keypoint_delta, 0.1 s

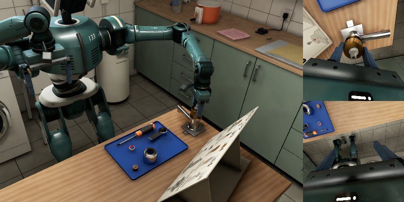R -298 455 720, 0 100 0, -79 0 -62, 110. L 240 708 956, -1 100 -1, -17 1 98, 52. Base. Camera 821, 3 57 82, 100 -5 0

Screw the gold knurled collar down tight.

R500500500 L499500501497501510502499486 B500500500
